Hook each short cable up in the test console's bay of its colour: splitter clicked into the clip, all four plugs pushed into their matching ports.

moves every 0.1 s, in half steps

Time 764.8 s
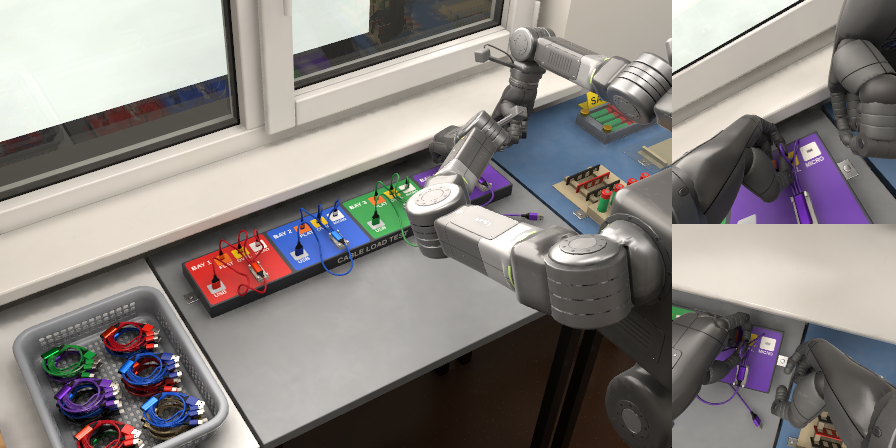C541 R588768616497562422479576561010t518530606i517564608m506543574r490540566l479539559e632701572 L564777616515597521554510416000t518463606i520447608m506455563r490457556l478458551e541723511

hold
hold
Lt501487493i501512492
L491506495t502481488i502517487m500500501r500501501
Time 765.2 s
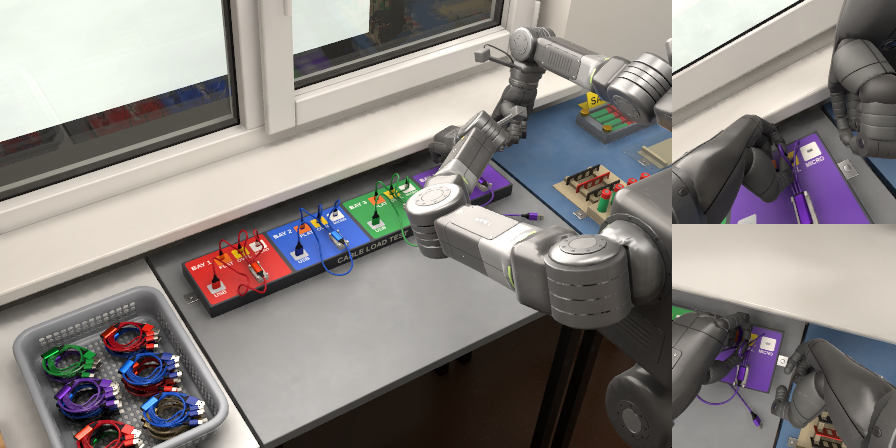C541 R588768616497562422479576561010t518530606i517564608m506543574r490540566l479539559e632701572 L564777616515597521554510416000t518463606i520447608m506455563r490457556l478458551e541723511

Lt503477485i503520484
L491508493i504521484m500500499
L491510495m500500499
L493512495t504477484r500499500
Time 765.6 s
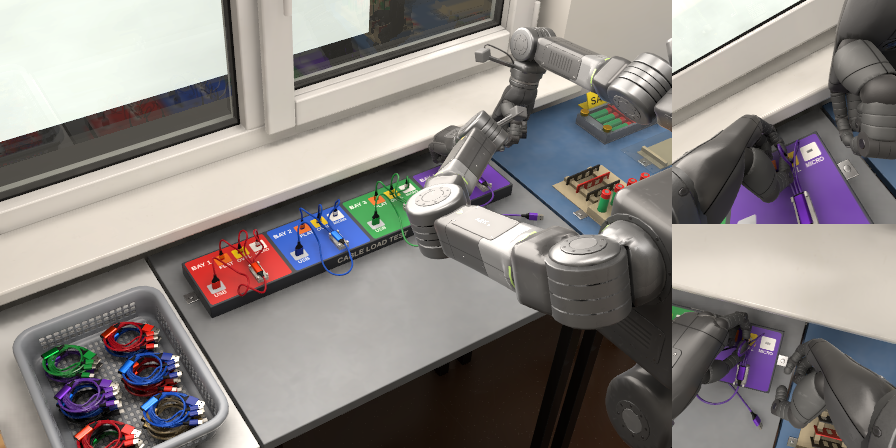C541 R588767616497562422479576561010t518530606i517564608m506543574r490540566l479539559e632701572 L564777616515597521554510416000t517463606i519447608m506455563r490457556l478458551e541723511

L493514493
L491514493
hold
L491516495
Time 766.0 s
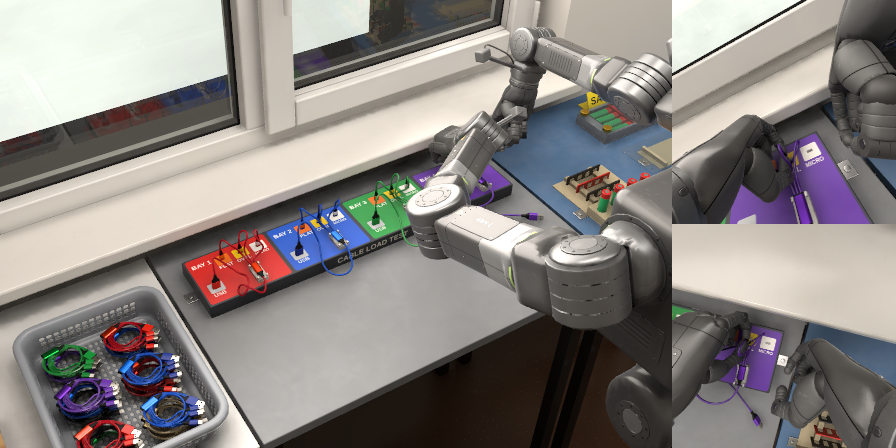C541 R588768615497562422479576561010t518530606i517564608m506543574r490540566l479539559e632701572 L564777616515597521553510416000t517463606i519447608m506455563r490457556l478458551e541724511

hold
hold
hold
L493510495e498498500
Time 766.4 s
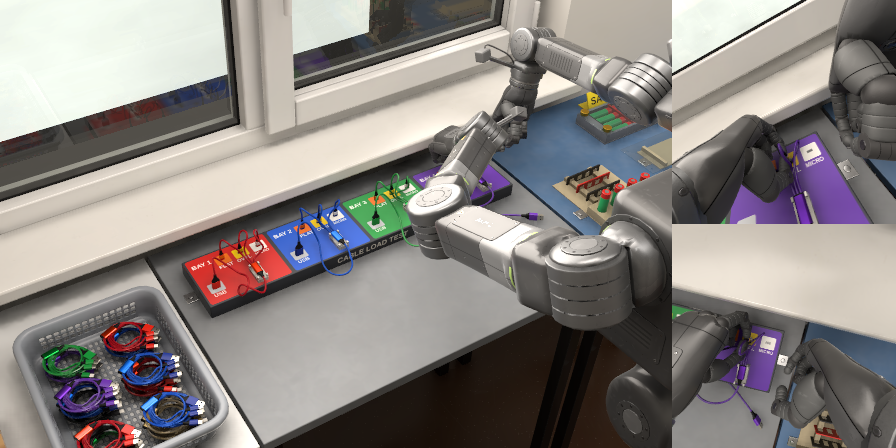C541 R588767615497562422479576562010t518530606i517564608m506543574r490540566l479539559e632701572 L564777616515597521554510416000t517463606i519447608m506455563r490456556l478458551e541724511

L493506495
L495500494
L495498494
L498496496
